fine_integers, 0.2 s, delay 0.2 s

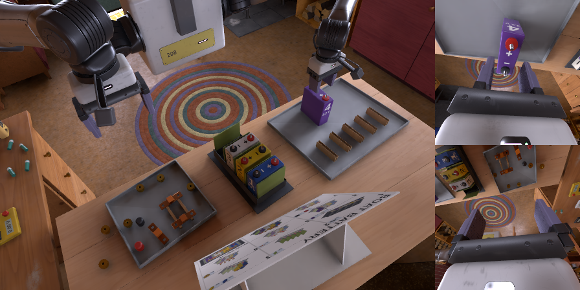R 526 -304 425, 0 0 -100, 0 -100 0, 94. L 457 289 155, 0 0 -100, 1 -100 0, 47. Base. Camera 954 -295 799, -57 23 -79, 48 87 -10
52557,-30353,42525,31415,-16,-18,9400,45730,28859,15495,-31389,-164,-61,4680,0,0,0

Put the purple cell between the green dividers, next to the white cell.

52557,-30346,42536,31413,-13,-19,9400,45708,28816,13577,-31378,-117,-48,4680,8,-3,-3
